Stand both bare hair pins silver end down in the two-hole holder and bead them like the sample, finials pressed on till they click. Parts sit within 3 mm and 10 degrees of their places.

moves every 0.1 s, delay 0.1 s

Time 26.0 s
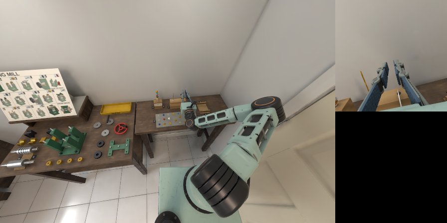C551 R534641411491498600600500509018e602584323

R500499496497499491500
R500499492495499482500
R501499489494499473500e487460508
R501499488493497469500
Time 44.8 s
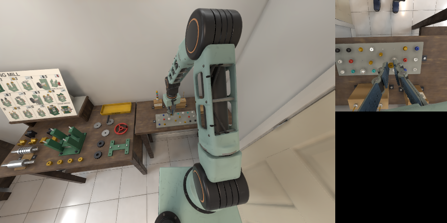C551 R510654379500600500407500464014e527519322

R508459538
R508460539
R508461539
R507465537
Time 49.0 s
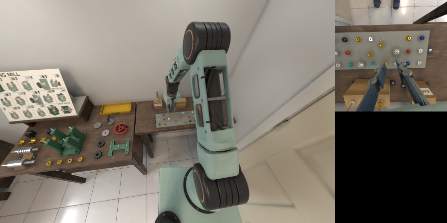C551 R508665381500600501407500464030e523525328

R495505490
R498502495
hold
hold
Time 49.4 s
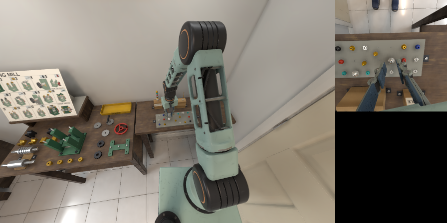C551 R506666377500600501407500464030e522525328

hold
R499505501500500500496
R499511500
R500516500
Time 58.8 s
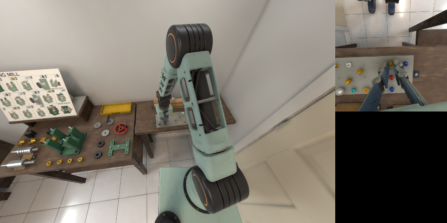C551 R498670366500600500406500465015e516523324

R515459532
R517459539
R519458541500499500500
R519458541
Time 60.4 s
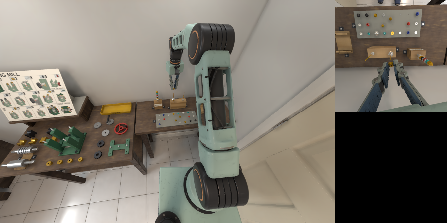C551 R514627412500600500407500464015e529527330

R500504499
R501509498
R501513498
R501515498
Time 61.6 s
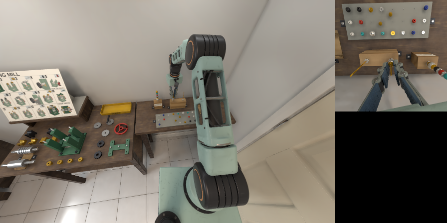C551 R514649411500600500407500464015e528535336

R500502500500500500508
hold
R500500500
hold
hold
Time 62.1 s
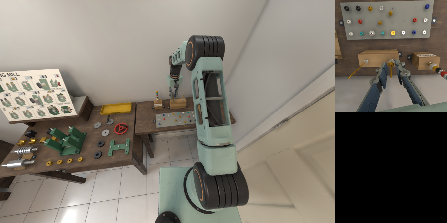C551 R514649411500600500407500464023e528535336

R502500495
R504499489500500500504
R509499478
R515501469
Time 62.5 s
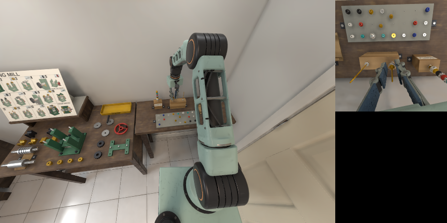C551 R516649406500600500407500464027e529531334

R523507464
R529514465
R533519466
R533520468
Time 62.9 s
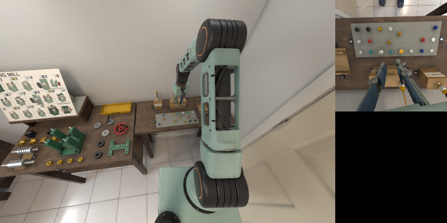C551 R528655391500600501407500464027e535524328

R533520468
R531519469
R528517472
R524514477
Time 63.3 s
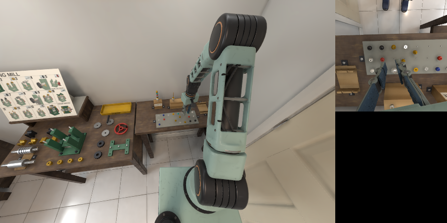C551 R541663378500600500407500464027e542522326

R518510483
R513507488
R507504493
R504502497
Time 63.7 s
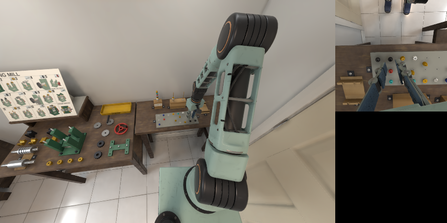C551 R547666372500600500407500464027e546522325

R501501499
hold
hold
R499505500500500500496
R499511499
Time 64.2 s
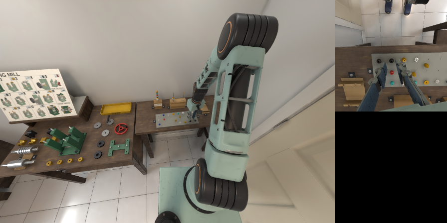C551 R547667372500600500407500464027e546522326

R499516499
R500517500
R500514500
R500509500
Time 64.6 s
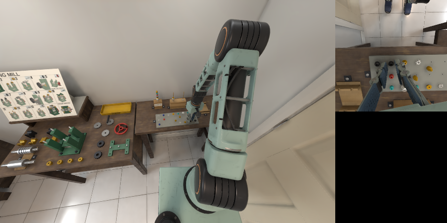C551 R547673371500600500407500464023e546527330

R500504500
hold
R500501500501500500490
R500501500501500500490
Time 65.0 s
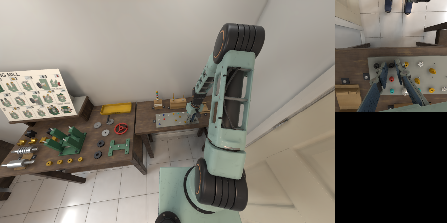C551 R547675371500600500407500464023e546527330

R500501501500500500490
R500501500499500500493
hold
hold
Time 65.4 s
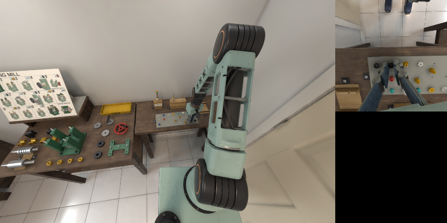C551 R547675371500600500407500464014e546527330

hold
hold
R500497500
R499491501
R496479504
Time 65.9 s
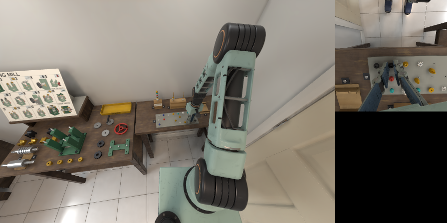C551 R547673371500600500407500464014e546526329

R491469508
R481462519
R472461528
R467460532
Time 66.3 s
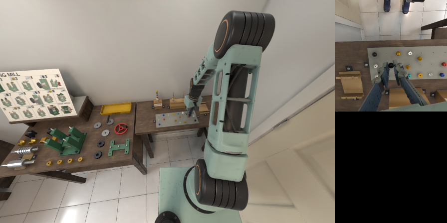C551 R539658379500600500407500464014e541520324

R467461532
R467461533
R467461533
R467462532
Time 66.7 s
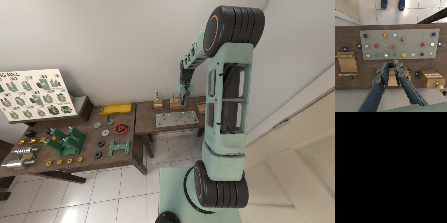C551 R525641393500600500407500464014e534519323

R470465531
R477472532
R485481530
R493490525
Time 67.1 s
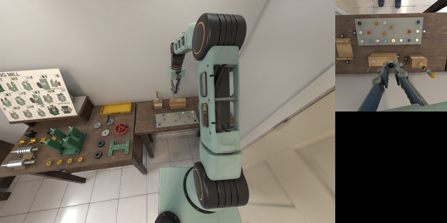C551 R515628406500600500407500464014e530524327

R496495518
R499498510
R500499505
hold
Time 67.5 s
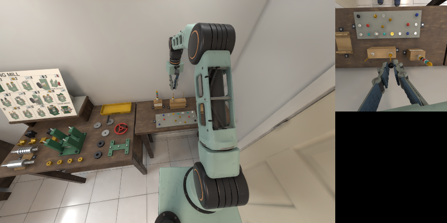C551 R514626412500600500407500464014e529527330

hold
hold
R500504499
R501508498
R501513498
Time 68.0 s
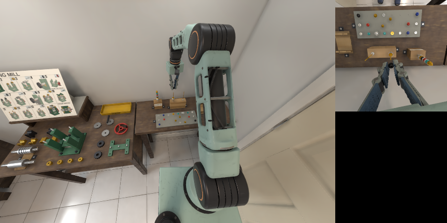C551 R514628411500600500407500464014e529527331

R501515498
R500514498
R500512500
R500519500
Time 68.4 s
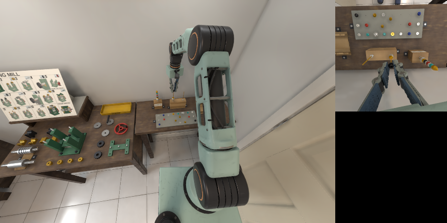C551 R514633411500600500407500464014e529529332

R500528500
R500529500e502512508
R500524500e503510507
R500514500
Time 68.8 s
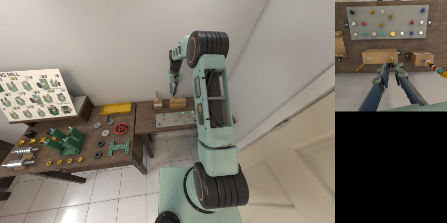C551 R514644411500600500407500464014e529533335

R500506500501500500510
R500502500500500500508
hold
hold
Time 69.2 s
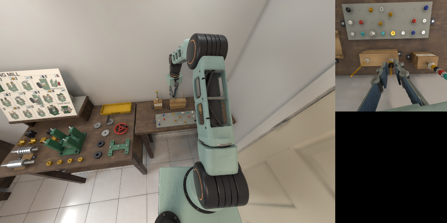C551 R514647411500600500407500464022e529534336

hold
R500500500
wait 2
R502500495
R504499488500500500505
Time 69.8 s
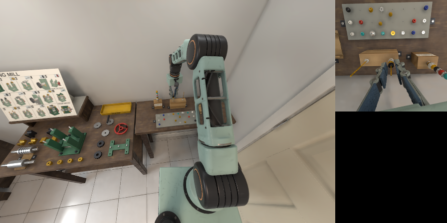C551 R514647411500600500407500464022e529534336

R505499477
R503502467
R490510465
R475517467
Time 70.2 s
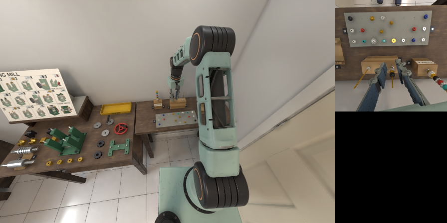C551 R515648400500600500407500464027e529526330

R465522469
R464522470
R465522471
R466521473
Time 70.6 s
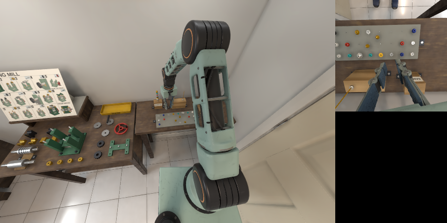C551 R501657386500600500407500464027e521525328

R470518475
R474515478
R481512484
R487509489
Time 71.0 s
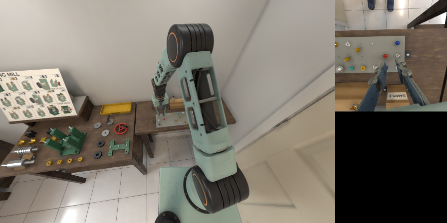C551 R489665376500600500407500464027e513527327

R493504494
R497502497
hold
R500500500
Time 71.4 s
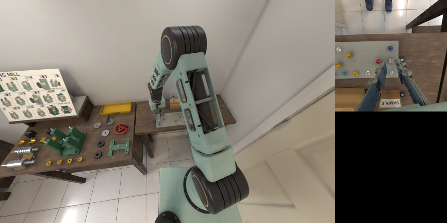C551 R486667374500600500407500464027e511527327

hold
hold
R500505501500500500496
R500511501
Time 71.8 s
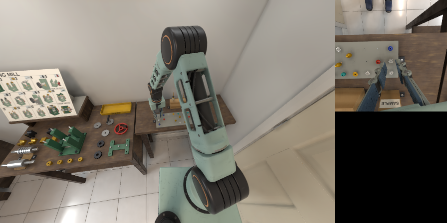C551 R486667374500600500407500464026e511528327

R501516501
R501516501
R501513501
R500509500
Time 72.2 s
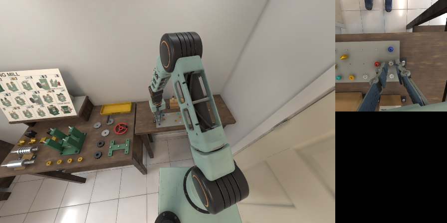C551 R486674375500600500407500464023e510532330

R500505500
R500502500
R500501500501500500490
R500501500500500500490
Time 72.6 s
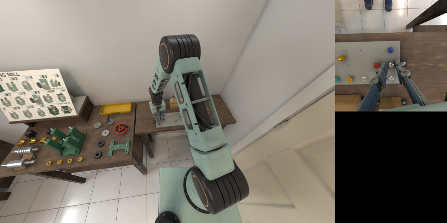C551 R486675375500600500407500464021e509533330

R500501500500500500490
hold
hold
hold
R500497500
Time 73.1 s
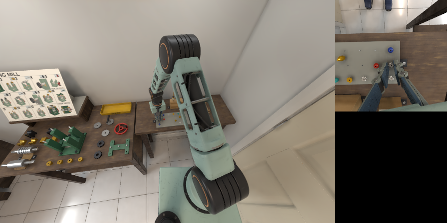C551 R486675375500600500407500464015e510533330

R501491501
R503480503
R507470507
R516463515
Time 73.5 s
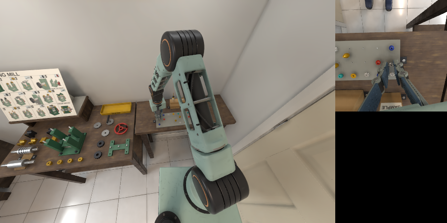C551 R488667376500600501407500464015e512528327

R524461524
R529460530
R530460531
R530460530
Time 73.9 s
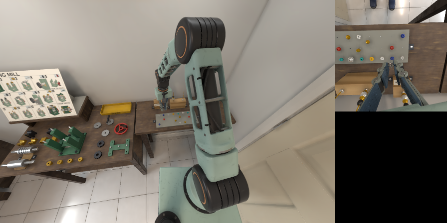C551 R499649388500600500407500464015e522522325

R530460530
R529461530
R526464530
R518472530
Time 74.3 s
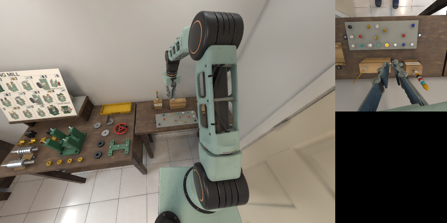C551 R512632400500600500407500464015e529521325

R510481528
R502490523
R499496517
R498498510
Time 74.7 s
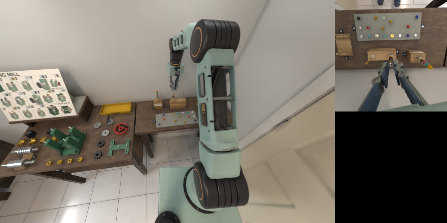C551 R514627410500600500407500464015e529526330

R499499505
hold
hold
hold
R500504499
